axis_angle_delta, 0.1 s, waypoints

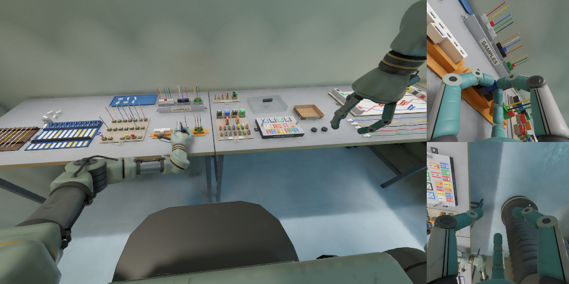R 395 -427 289, 0 0 -100, -93 36 0, 58, tips 0 -37 146, 32 19 147, -32 18 147. L 685 106 60, 100 0 -4, 4 1 100, 11, tips 0 7 132, 15 -8 132, -15 -8 132. Base. Camera 104 -9 570, 67 -6 -74, -9 -100 0

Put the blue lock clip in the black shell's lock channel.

right position: 0.0 0.0 0.0; rotation: 0.98 -0.22 -0.03 0.4; gripper: 5.7; thumb: 0.0 0.0 0.0; index: 0.1 0.0 0.0; middle: 0.1 -0.1 -0.1
left position: 0.0 0.0 -0.6; gripper: 0.0; thumb: 0.1 0.0 0.0; index: -1.0 0.1 -0.6; middle: 1.0 0.1 -0.6
base: -0.1 0.0 0.0
